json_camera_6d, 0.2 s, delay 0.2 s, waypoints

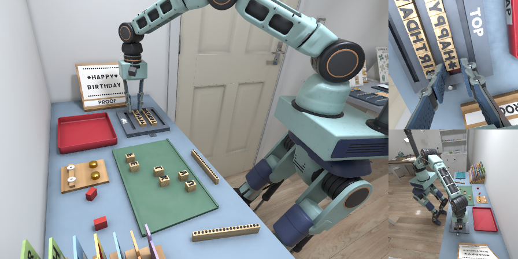R -245 -95 910, -9 87 48, -88 15 -45, 28. Base. Camera 427, 9 -87 -48
{"arm": {"position": [-0.245, -0.095, 0.910], "rotation": [0.465, 0.469, -0.751, -0.880, 0.154, -0.449], "gripper": 0.028}, "base": [0.000, 0.000, 0.000]}

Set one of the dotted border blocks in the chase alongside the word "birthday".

{"arm": {"position": [-0.218, -0.104, 0.874], "rotation": [0.465, 0.469, -0.751, -0.880, 0.155, -0.448], "gripper": 0.028}, "base": [0.000, -0.001, 0.000]}
